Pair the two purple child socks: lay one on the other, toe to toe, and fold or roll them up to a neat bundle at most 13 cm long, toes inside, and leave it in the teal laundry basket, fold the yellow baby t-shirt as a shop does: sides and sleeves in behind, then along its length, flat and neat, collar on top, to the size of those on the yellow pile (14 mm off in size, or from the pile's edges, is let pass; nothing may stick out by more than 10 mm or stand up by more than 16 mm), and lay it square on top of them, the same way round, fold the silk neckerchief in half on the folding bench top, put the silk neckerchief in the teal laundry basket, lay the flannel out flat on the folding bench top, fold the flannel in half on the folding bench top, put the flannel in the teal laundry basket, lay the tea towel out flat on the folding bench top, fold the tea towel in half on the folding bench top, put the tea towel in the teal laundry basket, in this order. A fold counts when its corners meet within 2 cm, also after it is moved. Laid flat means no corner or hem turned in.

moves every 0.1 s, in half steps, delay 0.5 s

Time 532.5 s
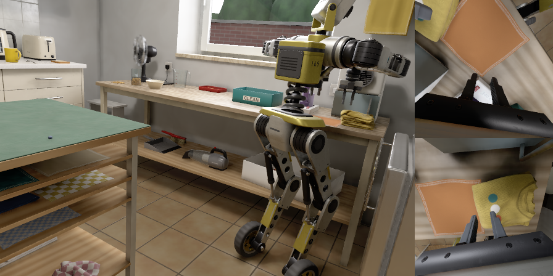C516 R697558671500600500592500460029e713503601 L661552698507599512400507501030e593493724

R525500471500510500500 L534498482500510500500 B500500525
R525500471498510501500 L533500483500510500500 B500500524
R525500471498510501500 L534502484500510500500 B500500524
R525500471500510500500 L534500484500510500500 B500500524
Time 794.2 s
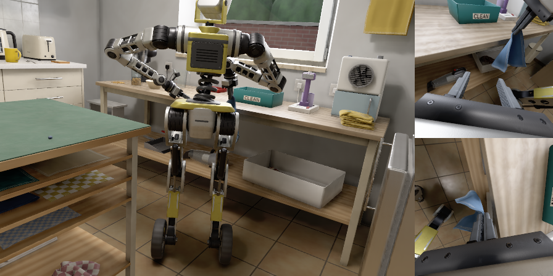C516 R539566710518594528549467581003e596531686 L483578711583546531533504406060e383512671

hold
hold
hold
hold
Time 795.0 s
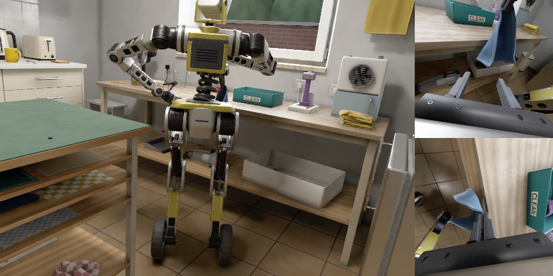C516 R529555716520593532547463580003e589519698 L484585706587537531533500406060e385517672

hold
hold
hold
hold
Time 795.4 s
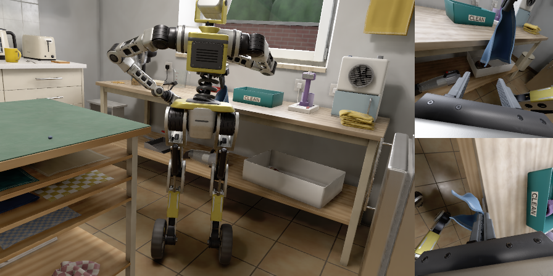C516 R529555716520593532547463580003e589519698 L484585706587537531533500406060e385517672

hold
hold
hold
hold
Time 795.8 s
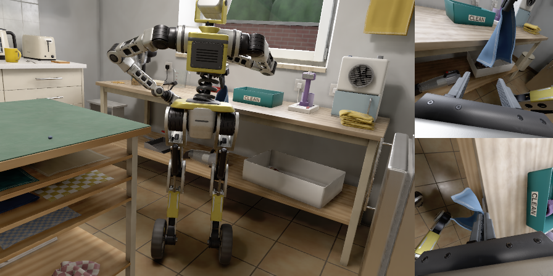C516 R529555716520593532547463580003e589519698 L484585706587537531533500406060e385517672

hold
hold
hold
hold
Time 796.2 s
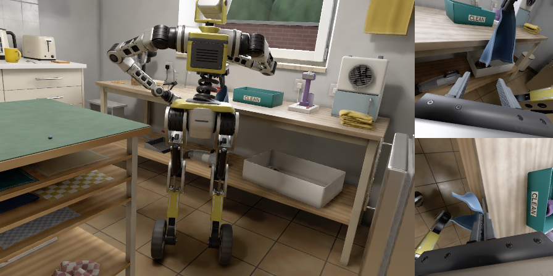C516 R529555716520593532547463580003e589519698 L484585706587537531533500406060e385517672

hold
hold
hold
hold
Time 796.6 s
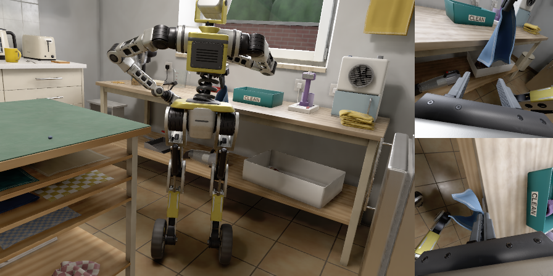C516 R529555716520593532547463580003e589519698 L484585706587537531533500406060e385517672

hold
hold
hold
hold
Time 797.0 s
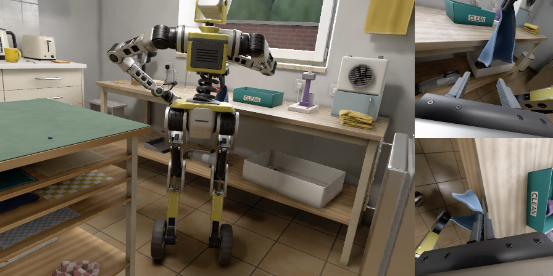C516 R529555716520593532547463580003e589519698 L484585706587537531533500406060e385517672

hold
hold
hold
hold
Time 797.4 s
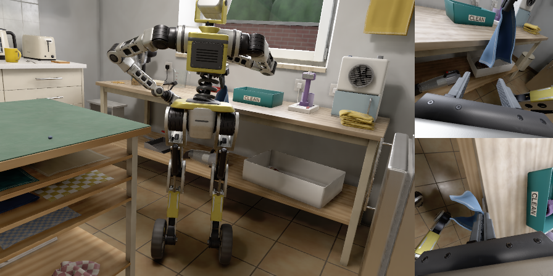C516 R529555716520593532547463580003e589519698 L484585706587537531533500406060e385517672

hold
hold
hold
hold
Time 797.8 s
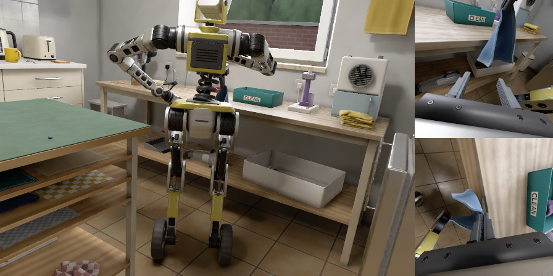C516 R529555716520593532547463580003e589519698 L484585706587537531533500406060e385517672

hold
hold
hold
hold
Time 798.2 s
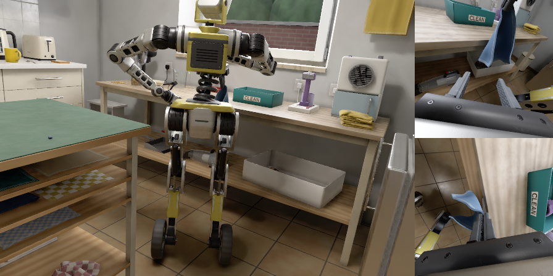C516 R529555716520593532547463580003e589519698 L484585706587537531533500406060e385517672

hold
hold
hold
hold
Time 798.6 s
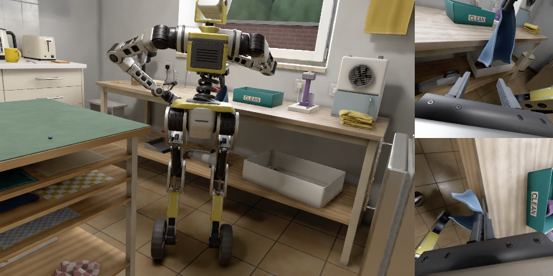C516 R529555716520593532547463580003e589519698 L484585706587537531533500406060e385517672

hold
hold
hold
hold
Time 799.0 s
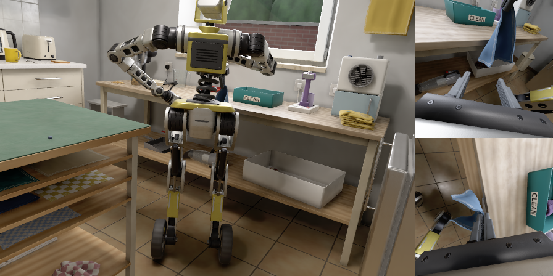C516 R529555716520593532547463580003e589519698 L484585706587537531533500406060e385517672

hold
hold
hold
hold
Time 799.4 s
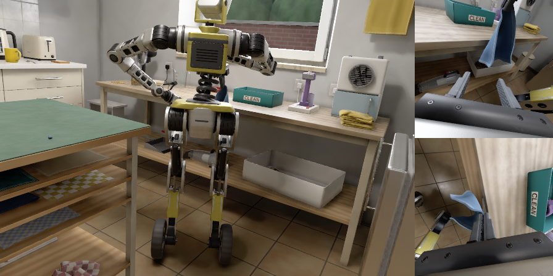C516 R529555716520593532547463580003e589519698 L484585706587537531533500406060e385517672

hold
hold
hold
hold
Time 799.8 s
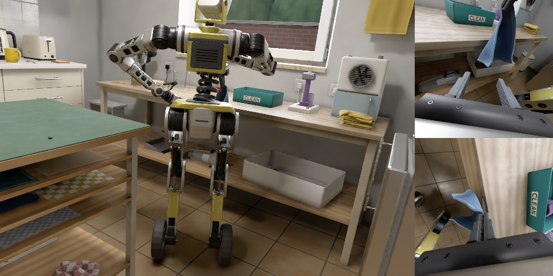C516 R529555716520593532547463580003e589519698 L484585706587537531533500406060e385517672

hold
hold
hold
hold
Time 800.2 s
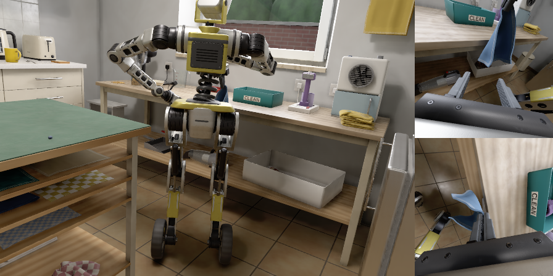C516 R529555716520593532547463580003e589519698 L484585706587537531533500406060e385517672

hold
hold
hold
hold
hold
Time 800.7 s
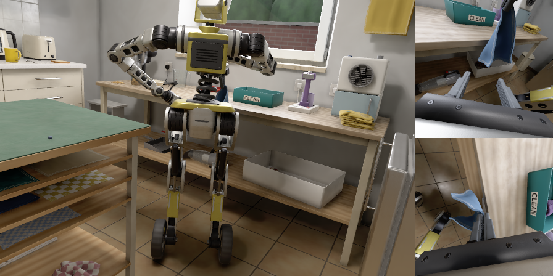C516 R529555716520593532547463580003e589519698 L484585706587537531533500406060e385517672

hold
hold
hold
hold
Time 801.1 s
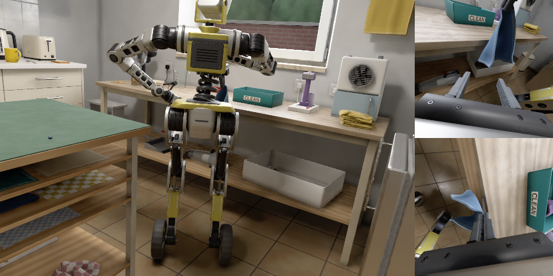C516 R529555716520593532547463580003e589519698 L484585706587537531533500406060e385517672

hold
hold
hold
L513508500502496496497
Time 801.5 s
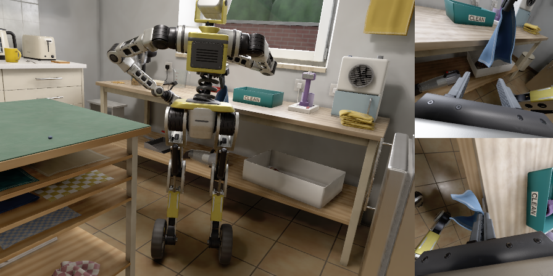C516 R529555716520593532547463580003e589519698 L484585706587537531533500406060e385517672

L528516499504494492500
L543524501505492488497
L549526503505492485494
L552528503505492485500
L554526504505492485500
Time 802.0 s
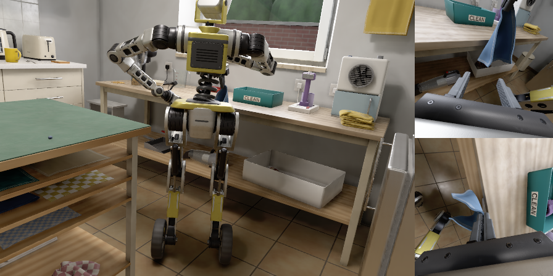C516 R529555716520593532547463580003e589519698 L485585706588536532534500406057e385518671

L551522507507492486500e546550508
L546516508507494489500
L542512512505496493500
L539510515505498493500
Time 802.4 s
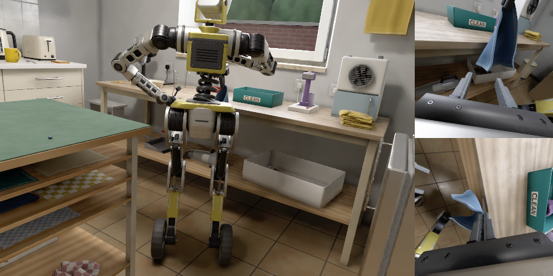C516 R529555716520593532547463580003e589519698 L495591707589526538539500408051e392531671

L535506517505500493500
L535506517502500493500
L533504517500500494500
L529504515502500496500
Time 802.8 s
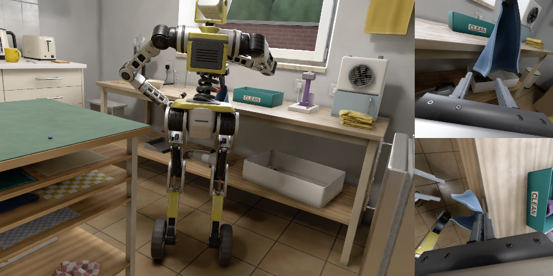C516 R529555716520593532547463580003e589519698 L506594708589516543543500410051e402541673

L520502512502500496500
L514502507
L505502503
L501500502500500500500
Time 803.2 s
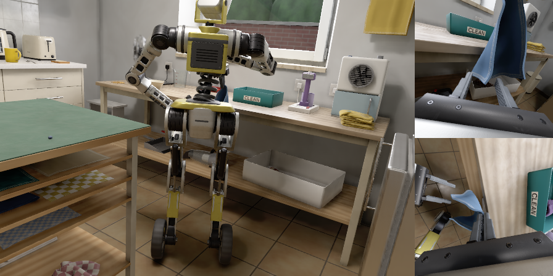C516 R529555716520593532547463580003e589519698 L514596712590511543543500410051e409545675

L500500500
hold
L500500500500500500482
hold
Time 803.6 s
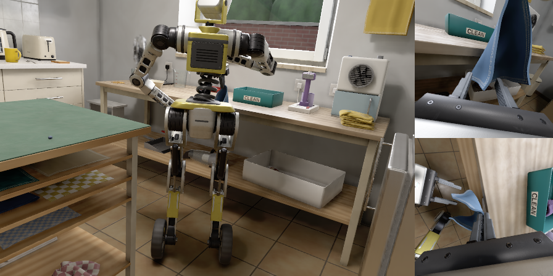C516 R529555716520593532547463580003e589519698 L517596714590509543543500410051e413546677

hold
hold
L500500500500500500484
hold
L500500500500500500483
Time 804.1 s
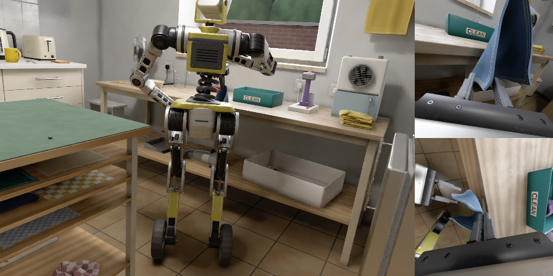C516 R529555716520593532547463580003e589519698 L517596714590509543543500410033e413546677

hold
hold
hold
hold
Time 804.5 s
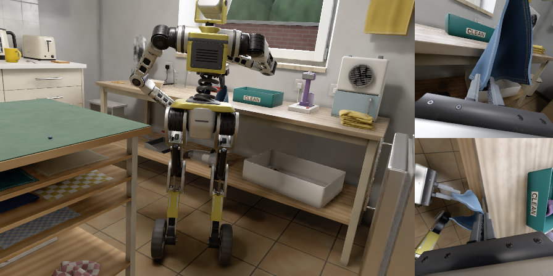C516 R529555716520593532547463580003e589519698 L517596714590509543543500410017e413546677

hold
hold
hold
hold
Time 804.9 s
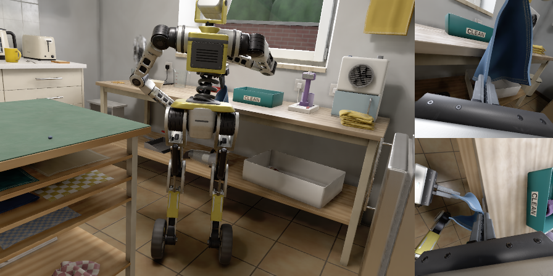C516 R529555716520593532547463580003e589519698 L517596714590509543543500410003e413546677

hold
hold
hold
hold
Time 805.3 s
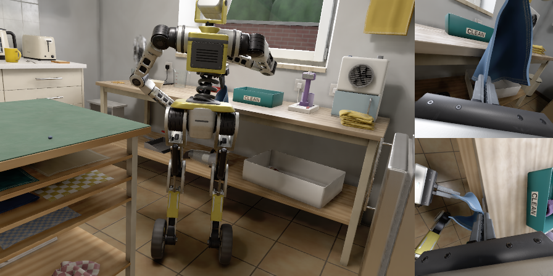C516 R529555716520593532547463580003e589519698 L517596714590509543543500410003e413546677

hold
hold
hold
hold
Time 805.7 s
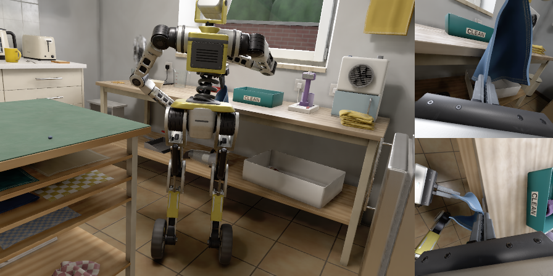C516 R529555716520593532547463580003e589519698 L517596714590509543543500410003e413546677

R496498498498500501500 L489494496500502506500
R492498496498498504500e503490503 L476488494498506513500
R486498493498496507500e507482505 L466480494497508518500
R484498490498496510500e505486503 L461476494497510521500
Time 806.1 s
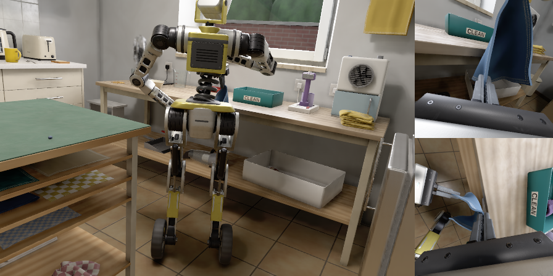C516 R529555716520593532547463580003e589519698 L517596714590509543543500410003e413546677

R481498487496496511500e504490502 L454472492497512524500
R480498488498494513500e506490500 L450468490498516525500
R477498488496494514500e506490500 L447466490496518527500
R476498487496494514500e506492500 L447466490496518527500
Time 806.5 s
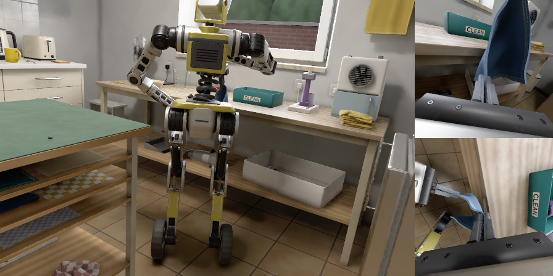C516 R527555716517594531547465581003e589517699 L512594713590517540540502408003e407542677

R476498487496494514500 L449466493498518525500
R477498485496494514500 L452468493497518524500
R476498487495494512500 L454470495495518522500e501384551
R476498487496496511500 L455470496496518520500e512380548
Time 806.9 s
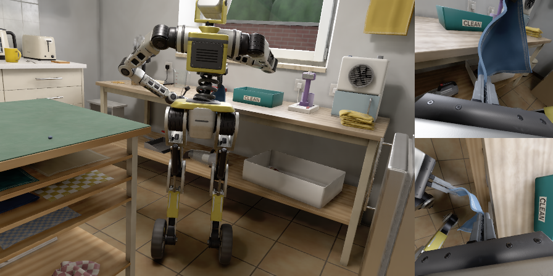C516 R523554713507595529547471584003e590515699 L502587711589535530529507405003e395529677

R480498488496496511500 L461474497497516518500
R484498490498496510500 L469480500499512514500
R486498493498498507500 L477484501498510510500e513448512
R485498495497498505500 L480486501498510510500e496468495
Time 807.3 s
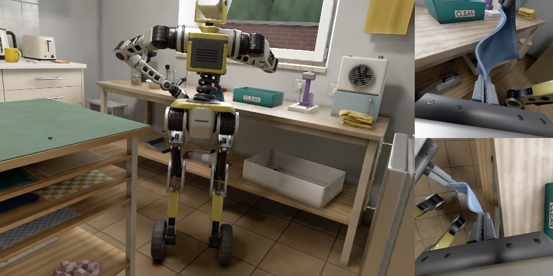C516 R518554710496596527546478586003e590515699 L491580710584551518516509402003e390507685

R486500493497498505500 L479486500499508508500e490478488
R486500493500498506500 L480484501499508508500e487482485
R486498493500498506500 L480484501499510511500e486484483
R485498492497498505500 L479484502499510511500e486482483
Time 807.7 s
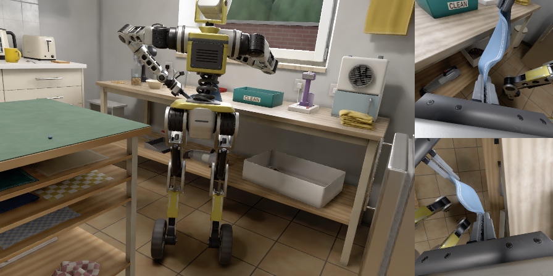C516 R514553708489596525545482588003e590517698 L484575710580560509505508400003e393489690

R485498492497498505500 L476484502499508511500e491478487
R485500492498498507500 L476484502499508511500e490480485
R477498488498496510500 L467476502500512516500e489472481
R466496484495494512500 L454464505501518523500e491464477
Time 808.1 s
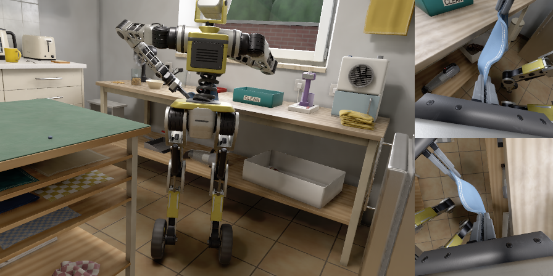C516 R511553707485596524544485588003e589517699 L479572710576565504498508400003e391485687

R458494481495494515500 L444458505499522527500e492462475
R458496481495496515500 L443458507498524528500e491472477
R460496481495496515500 L447458508498524525500e488486479
R463496481495496515500 L450460509497522524500e489498483
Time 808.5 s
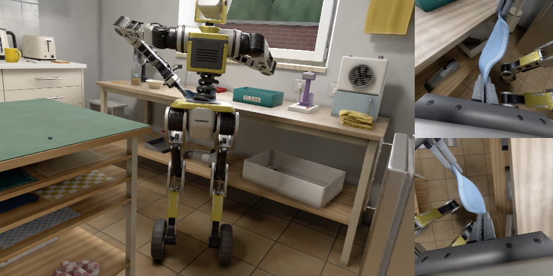C516 R507553705480596521544489589003e588519699 L473567710570572499491508401003e388480683

R467496483495496512500 L455466506497518521500e494500490
R473498486496496511500 L464472504497516518500e498498494
R478498490498496507500 L474478504498512513500e497502497
R486498493498498504500 L483486504499508508500e495506497
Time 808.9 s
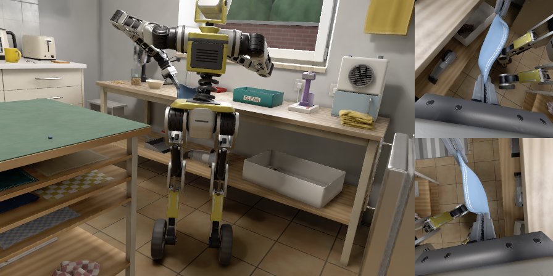C516 R498552701469593517541497591003e584522699 L462558712553584489473504404003e386474678

R492500496 L488492502
L496498501498502501500
L500500500
hold
